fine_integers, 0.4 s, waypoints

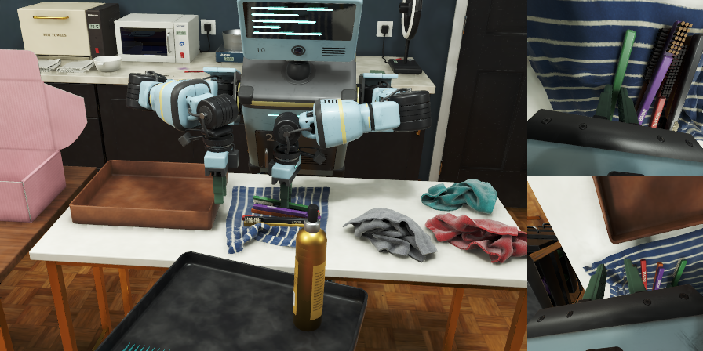R 584 -165 904, 1 1 -100, -100 0 -1, 31. L 446 -14 819, 1 1 -100, 97 -23 1, 12. Base. Camera 1674 38 1477, -90 -8 -43, -9 100 1
58437,-16531,90367,-22118,22123,-68,3098,44581,-1386,81945,-24594,-19529,-199,1225,0,0,0

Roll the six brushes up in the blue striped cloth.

58434,-16528,90373,-22149,22108,-79,3098,44980,-1471,84641,-24295,-19910,-208,963,4,0,0
